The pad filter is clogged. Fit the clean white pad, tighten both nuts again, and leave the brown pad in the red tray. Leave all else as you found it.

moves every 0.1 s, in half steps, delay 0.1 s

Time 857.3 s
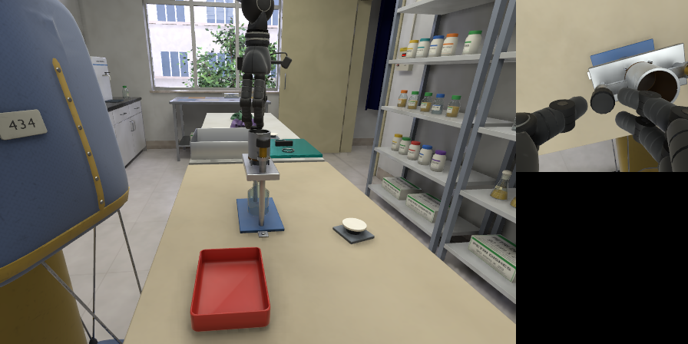C520 R501531428500600500461500408033t500472676i515527678m485527678e471401328

R497498500499598499500
R499498501499598499500
R497498503500596500500e530530492
R497498503500596500500
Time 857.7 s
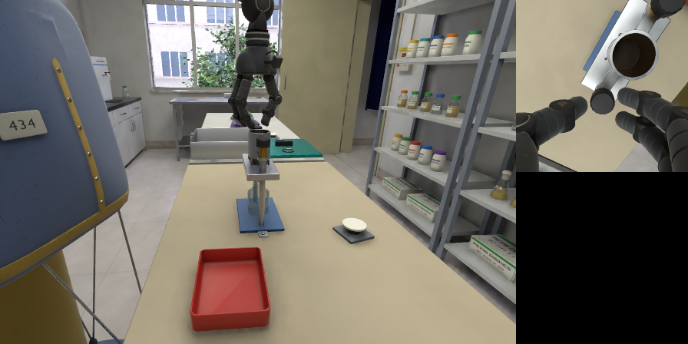C520 R501531428500600500408500460033t500472676i515527678m485527678e478407324

R499500501500598500500
R499500501500596500500e520524495
R499498501500590500500e510512499
R496498501500586500500
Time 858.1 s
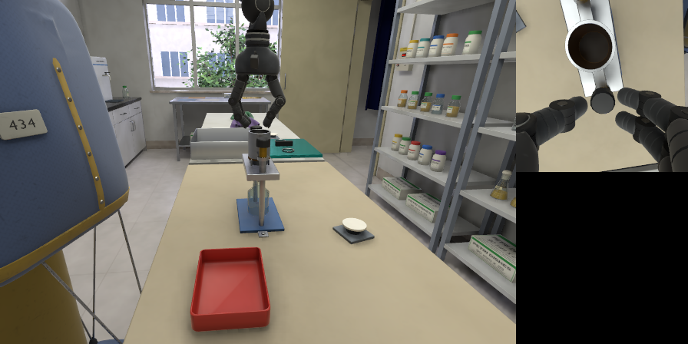C520 R501531428500600500405500532033t500472676i515527678m485527678e483412323

R497498503500590500500e522528494
R500498500499594501500
R499498501500596500500
R499500501500596500500e524530494
